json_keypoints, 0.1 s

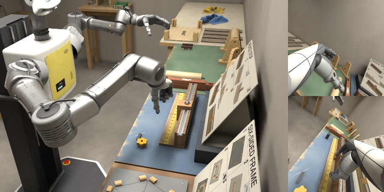R 597 -104 143, 3 5 -100, 17 98 5, 39, tips 12 13 134, 17 91 136, 7 47 80, -11 44 72. L 461 479 265, 72 -59 -38, -69 -70 -22, 104, tips 9 10 133, 25 -112 135, 6 -113 135, -11 -113 131. Base. Camera 808 -1088 750, -24 84 -49, 97 26 -2
{"right": {"points": [593.6, -109.2, 262.5, 592.0, -132.9, 141.2, 602.0, -74.4, 144.2], "thumb": [12.5, 13.4, 134.1], "index": [16.6, 90.9, 135.8], "middle": [6.8, 46.9, 79.9], "ring": [-10.7, 43.7, 71.6]}, "left": {"points": [374.8, 549.6, 310.1, 418.3, 436.2, 251.3, 503.0, 522.2, 278.2], "thumb": [8.8, 9.9, 133.1], "index": [24.9, -112.5, 134.8], "middle": [6.5, -112.5, 135.3], "ring": [-11.3, -113.2, 131.3]}, "base": [0.0, 0.0, 0.000]}

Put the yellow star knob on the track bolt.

{"right": {"points": [569.3, -149.1, 259.0, 568.9, -174.5, 138.4, 571.1, -118.5, 139.6], "thumb": [13.3, 15.2, 134.2], "index": [15.6, 86.9, 135.8], "middle": [6.8, 46.9, 79.6], "ring": [-10.7, 43.7, 71.3]}, "left": {"points": [374.8, 549.4, 310.1, 418.3, 436.1, 251.1, 503.1, 522.1, 278.0]}}
